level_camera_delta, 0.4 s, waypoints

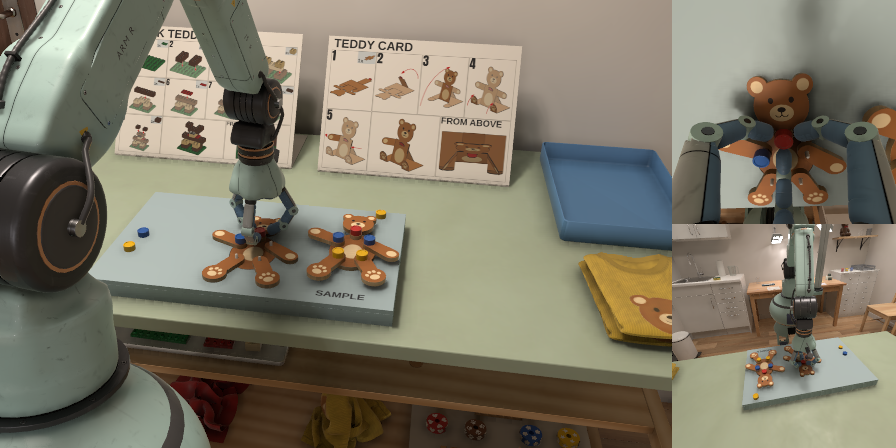R -126 615 994, 0 100 0, 74 0 -67, 26, tips 0 -21 132, 18 10 132, -18 10 132. Base. Camera 657, 1 51 86, 100 -1 0

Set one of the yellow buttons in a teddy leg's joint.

R513469505500500500501t500500500i501500500m499501501 B501500500
